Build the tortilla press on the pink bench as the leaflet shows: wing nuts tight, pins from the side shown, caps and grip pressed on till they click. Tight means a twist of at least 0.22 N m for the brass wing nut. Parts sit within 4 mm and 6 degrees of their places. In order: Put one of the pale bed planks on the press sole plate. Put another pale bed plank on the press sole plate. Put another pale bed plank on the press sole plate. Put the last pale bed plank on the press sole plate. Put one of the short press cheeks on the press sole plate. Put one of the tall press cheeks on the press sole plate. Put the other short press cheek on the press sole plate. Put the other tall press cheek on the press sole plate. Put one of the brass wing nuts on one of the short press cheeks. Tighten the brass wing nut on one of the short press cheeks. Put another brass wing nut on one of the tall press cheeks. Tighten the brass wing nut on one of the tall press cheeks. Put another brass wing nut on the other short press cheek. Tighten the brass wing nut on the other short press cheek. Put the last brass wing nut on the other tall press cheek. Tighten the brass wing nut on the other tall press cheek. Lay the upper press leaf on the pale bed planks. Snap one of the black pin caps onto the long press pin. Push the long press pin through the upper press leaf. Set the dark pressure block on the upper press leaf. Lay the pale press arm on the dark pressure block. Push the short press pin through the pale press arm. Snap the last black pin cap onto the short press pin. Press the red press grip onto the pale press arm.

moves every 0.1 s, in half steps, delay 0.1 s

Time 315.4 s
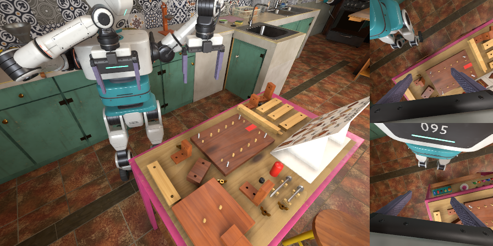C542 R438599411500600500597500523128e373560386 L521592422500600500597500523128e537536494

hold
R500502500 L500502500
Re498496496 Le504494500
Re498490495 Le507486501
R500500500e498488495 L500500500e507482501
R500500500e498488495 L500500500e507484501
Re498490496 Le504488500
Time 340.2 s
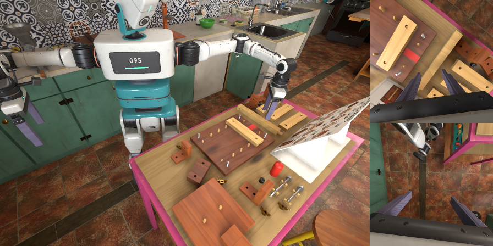C542 R358628377500600500547500412128e314577435 L614648433499600500515500599068e578580498

L584502557501446497500
L584502557501448497500
L581506554501450497500
L579510550501450497500
L568516544501456497500
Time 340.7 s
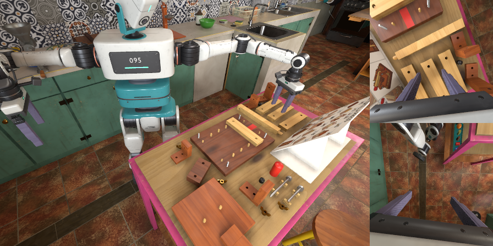C542 R358628377500600500547500412128e314577435 L637649448499600500465500594068e579580497

L553522535501464497500
L532522518501476497500
L514518507500488500500
L505512502499494498500
hold
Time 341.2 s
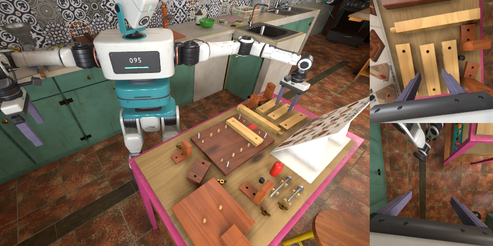C542 R358628377500600500547500412128e314577435 L647654455499600500442500582068e582580491

L500502500
hold
hold
hold
L499516498
L499534498
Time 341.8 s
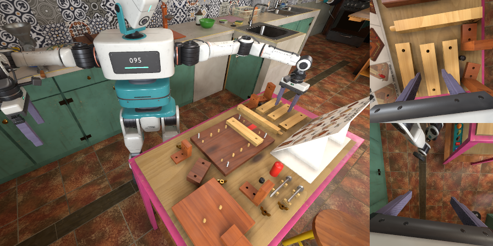C542 R358628377500600500547500412128e314577435 L647655455500600500442500581068e582580492

L501536497
L501530497
L499516498500500500500
hold
L500500500
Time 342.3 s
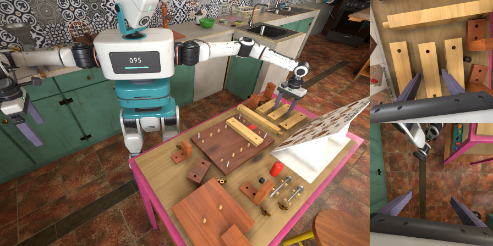C542 R358628377500600500547500412128e314577435 L647662454500600500442500581068e582581490

L500500500500500500460
L500500500500500500460
L500500500500500500460
hold
L500500500500500500460
L500500500500500500490
L500500500500500500490
L500500500500500500490
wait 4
L500478500
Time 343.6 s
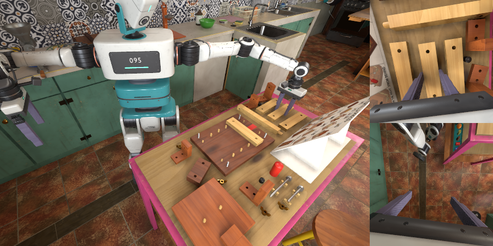C542 R358628377500600500547500412128e314577435 L647662454500600500442500581049e582581490

L500454500
L497434499500502500500e499496507
L491428495501506502500e497496508
L472444482501518502500
L450466467500532500500
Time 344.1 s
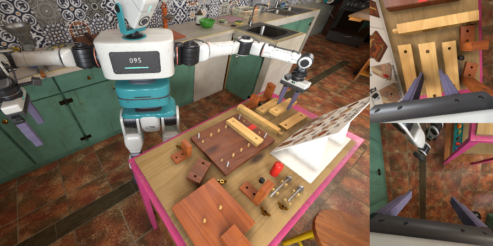C542 R358628377500600500547500412128e314577435 L645648453500600500445500584049e581580493

L438484460500536500500
L433494458501536502500
L431500454501538502500
L433502453499538503500
L432500456499538503500e499504507
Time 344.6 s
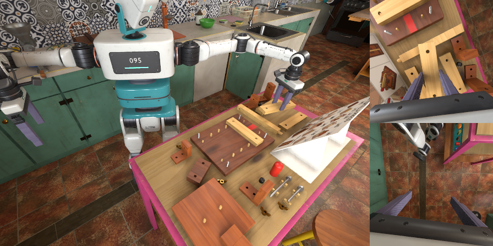C542 R358628377500600500547500412128e314577435 L630645443501600501474499596049e579579498

L432500456499538503500e496508502
L433500453498538501500
L433500453500538500500
L432498456501538502500
L432500456501536502500
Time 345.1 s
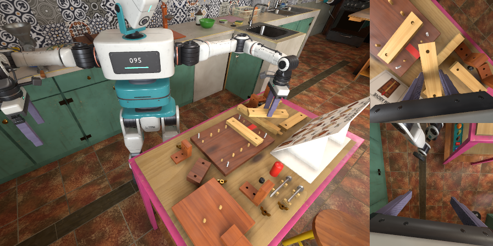C542 R358628377500600500547500412128e314577435 L611645430501600500510500599049e579579498

L434500455499536503500
L434498455499538503500
L432498456500538500500e514504472
L432500456500538500500e516506467
L433500453499538503500e514504463
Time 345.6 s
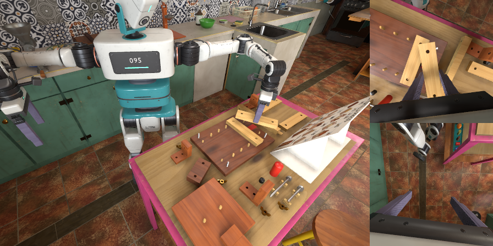C542 R358628377500600500547500412128e314577435 L593645418500600501545499589049e581579492

L434500455499536503500
L434500455500536500500
L435500457500536500500
L444508464498532501500
L459518472498526501500
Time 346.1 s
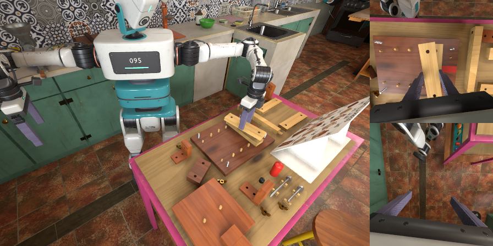C542 R358628377500600500547500412128e314577435 L574645406500600501573499568049e585579480

L476520485501518502500
L490518493501508502500
L499512498
hold
L500500500
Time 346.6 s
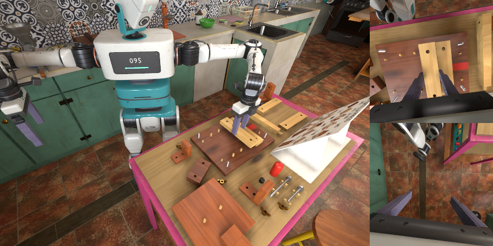C542 R358628377500600500547500412128e314577435 L568650402500600501582500557049e586579474

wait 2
L500500500
L501504502499502498500
L500508504
L500508504500500500500
L501508502
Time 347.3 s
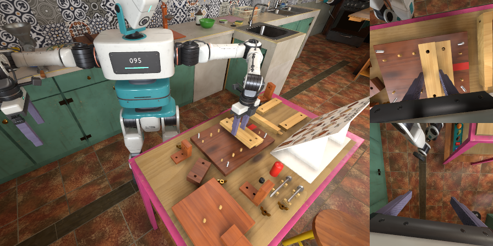C542 R358628377500600500547500412128e314577435 L568651402500600500582500557049e586579475

L500510500
L499510498
L500510500
L500510500
hold
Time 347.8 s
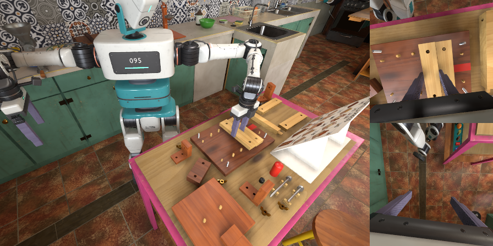C542 R358628377500600500547500412128e314577435 L568654402500600500582500557049e586579475

hold
L500500500500500500510
L500500500500500500507
hold
hold
hold
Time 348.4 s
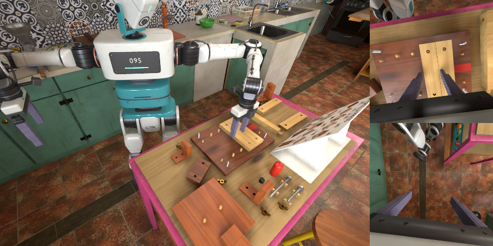C542 R358628377500600500547500412128e314577435 L568654402500600500582500557058e586579475

hold
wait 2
L501480502500498500512
L506460504500494500500
L530464519500480500500
L558478536500466500500
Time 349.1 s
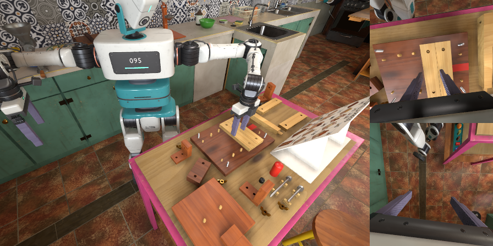C542 R358628377500600500547500412128e314577435 L569650403500600500581500559056e586579476

L574494548500458500500e487504559
Re499498503 L581504554500454500500e482506558
L583508557500454500500e481504555
L580510561500454500500
L578510566500454500500
